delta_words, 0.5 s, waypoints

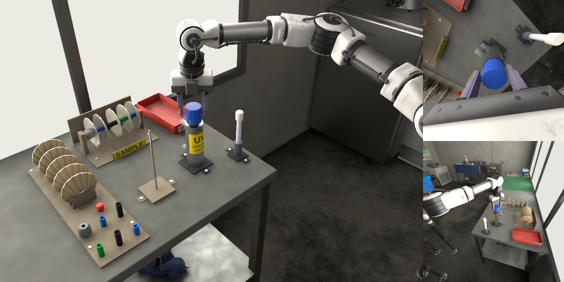R -56 600 939, 0 100 -1, 100 1 3, 56. Base. Camera 1572, 0 60 80, 100 1 0

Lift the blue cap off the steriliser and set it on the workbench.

R up 1 tipaway 0 close 40 B500500500
